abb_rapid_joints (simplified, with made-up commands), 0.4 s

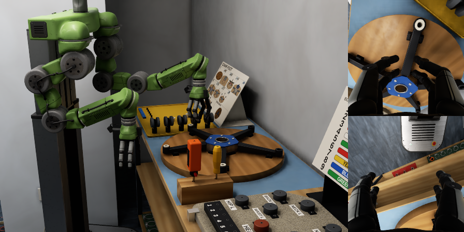R joints -5 -67 71 109 119 149 34, 267 -181 52, 0 0 -100, 0 100 0, 126, tips 18 -74 147, 18 74 147, -18 74 147, -18 -74 147. L joints -5 -9 86 40 70 -152 -57, 522 133 133, 2 -11 -99, 62 78 -7, 30, tips 18 23 147, 18 -23 147, -18 -23 147, -18 22 147. Torso joints 662. Base. Camera 708 -1777 782, -15 94 -32, 99 16 -1
T_ROB_R: MoveAbsJ [-5.0,-67.3,70.9,109.4,119.3,148.7,34.3], v10, fine, tool0;
T_ROB_R: g_MoveTo 126.1;
T_ROB_R: Set_thumb [18.4,-73.8,146.7];
T_ROB_R: Set_index [18.4,73.7,146.7];
T_ROB_R: Set_middle [-18.4,73.7,146.7];
T_ROB_R: Set_ring [-18.4,-73.7,146.7];
T_ROB_L: MoveAbsJ [-4.8,-8.7,85.6,39.7,70.3,-151.9,-57.0], v10, fine, tool0;
T_ROB_L: g_MoveTo 30.1;
T_ROB_L: Set_thumb [18.3,23.2,146.6];
T_ROB_L: Set_index [18.4,-22.9,146.5];
T_ROB_L: Set_middle [-18.4,-22.8,146.6];
T_ROB_L: Set_ring [-18.4,22.4,146.8];
Set_torso [662.5];
Set_base [0.0,0.0,0.0];

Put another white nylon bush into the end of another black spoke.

T_ROB_R: MoveAbsJ [-5.1,-67.4,70.9,109.4,119.3,148.7,34.4], v10, fine, tool0;
T_ROB_L: MoveAbsJ [10.0,-6.3,84.6,38.1,73.2,-155.4,-68.8], v300, fine, tool0;
T_ROB_L: g_MoveTo 30.0;
T_ROB_L: Set_thumb [18.3,23.1,146.5];
T_ROB_L: Set_index [18.4,-22.8,146.6];
T_ROB_L: Set_middle [-18.4,-23.2,146.7];
T_ROB_L: Set_ring [-18.4,22.7,146.9];
